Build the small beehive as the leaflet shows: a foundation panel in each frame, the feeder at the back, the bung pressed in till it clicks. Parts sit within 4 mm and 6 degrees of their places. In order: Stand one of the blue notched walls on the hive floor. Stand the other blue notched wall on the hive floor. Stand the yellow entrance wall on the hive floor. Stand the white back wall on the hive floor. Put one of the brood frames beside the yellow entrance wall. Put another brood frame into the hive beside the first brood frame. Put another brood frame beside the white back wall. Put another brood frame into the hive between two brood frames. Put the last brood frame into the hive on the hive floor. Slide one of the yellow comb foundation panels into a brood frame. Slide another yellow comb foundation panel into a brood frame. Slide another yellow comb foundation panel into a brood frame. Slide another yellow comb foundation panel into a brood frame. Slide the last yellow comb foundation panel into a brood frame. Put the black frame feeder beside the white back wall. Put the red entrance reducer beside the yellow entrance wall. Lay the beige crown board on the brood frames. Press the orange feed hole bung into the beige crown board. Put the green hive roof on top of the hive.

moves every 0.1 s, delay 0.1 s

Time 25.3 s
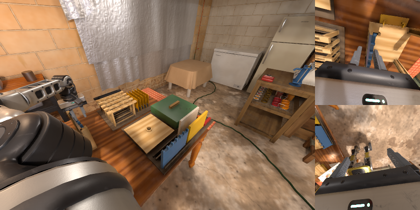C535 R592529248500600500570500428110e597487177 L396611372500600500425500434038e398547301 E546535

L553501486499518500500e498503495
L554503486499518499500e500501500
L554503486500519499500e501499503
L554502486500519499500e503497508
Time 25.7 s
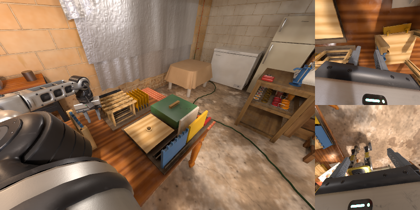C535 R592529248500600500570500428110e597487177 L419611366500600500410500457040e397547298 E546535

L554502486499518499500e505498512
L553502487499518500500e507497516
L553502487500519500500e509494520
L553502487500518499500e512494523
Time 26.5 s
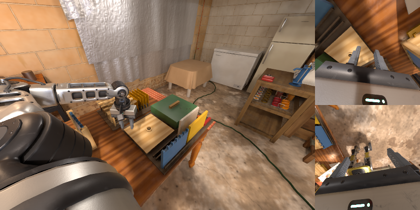C535 R592529248500600500570500428110e597487177 L466612354500600500401500512040e405542314 E546535

L552502487500518499500
L553501487500518499500
L553501487500519499500
L552501487499518500500
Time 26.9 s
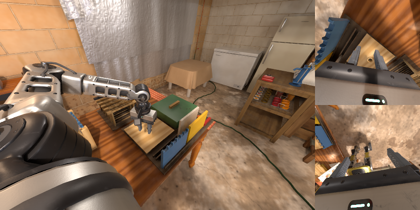C535 R592529248500600500570500428110e597487177 L489613349500600501408499539040e420536330 E546535

L551501487500518500500
L551502487500518499500e552490520
L546501489500516499500
L537500491500512500500
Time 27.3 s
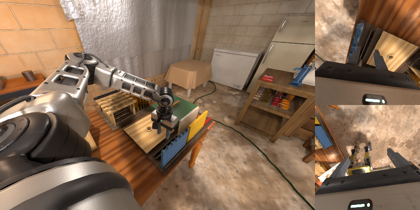C535 R592529248500600500570500428110e597487177 L511614343500600500422500563040e442532341 E546535

L526502493500509499500
L515505496500505499500
L507505499500502500500
hold
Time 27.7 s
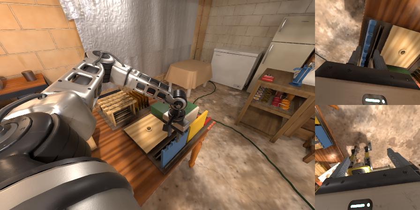C535 R592529248500600500570500428110e597487177 L521615340500600500430500571040e455531344 E546535

hold
hold
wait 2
L499510500
L499521500
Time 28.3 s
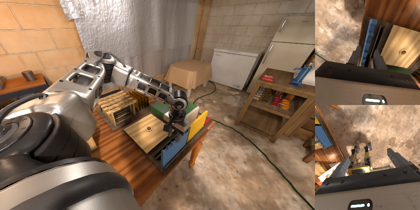C535 R592529248500600500570500428110e597487177 L521616340500600500430500571040e456531344 E546535

L500527500
L500527500
L499524500
L500520500
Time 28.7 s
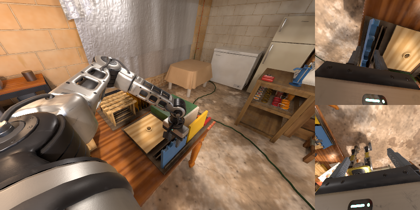C535 R592529248500600500570500428110e597487177 L521626340500600500430500571040e459536344 E546535

L500514500
L500508500
L500504500
hold
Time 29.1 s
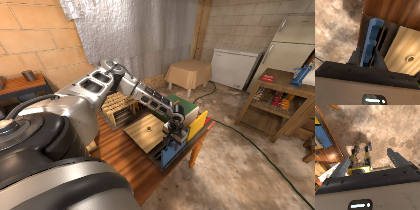C535 R592529248500600500570500428110e597487177 L521633340500600500430500571040e461539344 E546535

hold
L500500500500500499460
hold
hold
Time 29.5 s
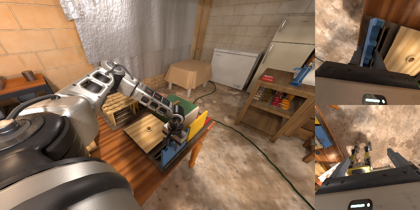C535 R592529248500600500570500428110e597487177 L521633340500600500430500571019e461539344 E546535

hold
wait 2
L500490500
L500480500
Re500500501 L501471500e493485500
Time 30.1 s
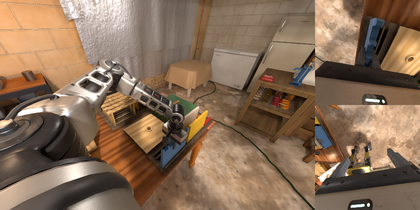C535 R592529248500600500570500428110e597487177 L521630340500600500430500571014e460538344 E546535

L499466500
L497463500
L494464499500498500500
L489472499500496500500
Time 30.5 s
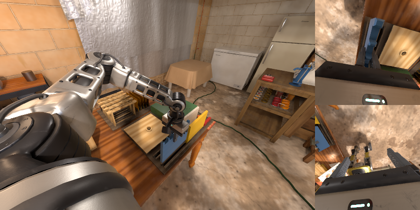C535 R592529248500600500570500428110e597487177 L520616340500600500430500571014e455532344 E546535

L485482498500495500500
L486490499500495500500
L491494500500497500500
L496497500
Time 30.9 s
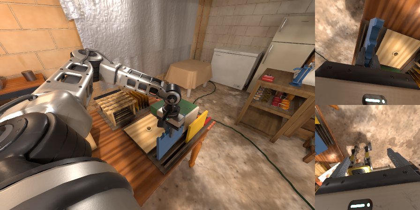C535 R592529248500600500570500428110e597487177 L515608340501600500425500566014e447530342 E546535

hold
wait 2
B492500505
B479500514
B464499523
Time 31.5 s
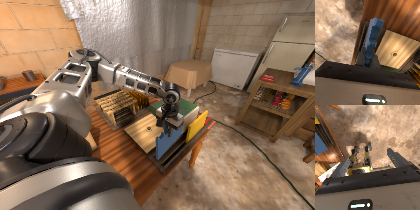C535 R592529248500600500570500428110e596487176 L514608340500600500425500566014e445529341 E546535

L497498498 B453499530
R498499499 L498498499501499500500 B445498535
B442498538
L500499499500500500500 B443498537
